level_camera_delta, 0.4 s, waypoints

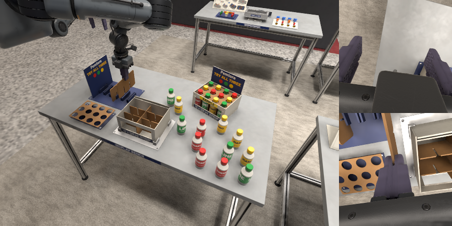R -229 599 911, 0 100 1, 91 0 -42, 2. L -489 541 1456, 4 100 5, 92 -2 -38, 94. Base. Camera 826, 1 68 73, 100 -1 0

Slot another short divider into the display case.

R551520374500500500499 L500500500 B500500500
